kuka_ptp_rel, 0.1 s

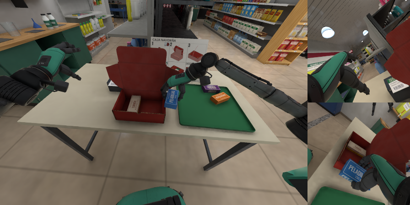R joints 66 59 -52 105 94 -69 -30, 506 -181 920, 0 0 -100, 39 92 0, 53, tips 15 13 125, 21 81 126, 4 81 125, -13 81 122, -28 78 109. L joints 33 56 -20 119 13 -29 48, 624 223 1060, 79 -20 -58, -57 14 -81, 96, tips 15 12 123, 21 -106 124, 4 -106 125, -12 -107 122, -28 -104 102. Torso joints 215. Base. Camera 155 -16 1266, 69 -14 -71, -18 -98 3

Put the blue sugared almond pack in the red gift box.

R: PTP_REL {A1 1.01, A2 -3.39, A3 -0.68, A4 -1.78, A5 -0.87, A6 -0.77, A7 -0.18}
R: GRIP(38.1)
